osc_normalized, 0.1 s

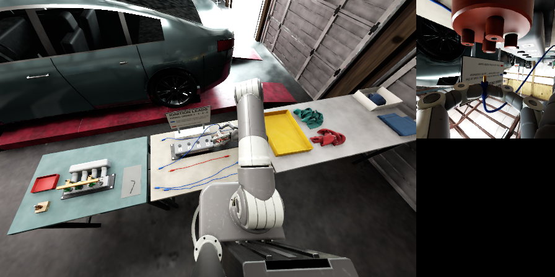R 590 58 890, 47 84 -27, -87 49 -1, 5, tips 0 -18 157, 30 126 156, 0 11 160, -30 124 157. Base. Camera 9 155 1686, 54 -2 -84, -3 -100 0

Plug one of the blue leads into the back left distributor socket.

[0.000, 0.001, -0.042, 0.014, 0.000, 0.000, 1.00, 0.000, 0.000, 0.000, 0.000, 0.000, 0.000, 0.000, 0.000, 0.000, 0.000, 0.000, 0.000, 0.000, 0.000, 0.000]
